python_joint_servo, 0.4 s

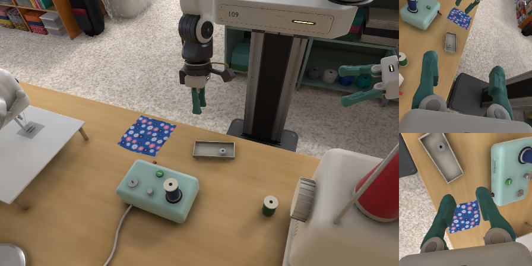R joints -8 35 0 125 30 5 63, 437 -116 195, 28 8 -96, 95 10 28, 29. L joints 39 40 6 114 -129 -77 -146, 386 206 300, 7 -91 -42, -98 -14 14, 72. Torso joints 769. Camera 894 105 665, -59 -29 -75, -38 92 -7
right.servo_j([-0.138, 0.607, 0.005, 2.175, 0.520, 0.080, 1.092])
right.gripper.move(0.029)
left.servo_j([0.673, 0.694, 0.107, 1.982, -2.248, -1.352, -2.546])
left.gripper.move(0.072)
torso.move(0.769)

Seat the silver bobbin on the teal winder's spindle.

right.servo_j([0.083, 0.754, 0.257, 2.165, 0.635, -0.139, 1.210])
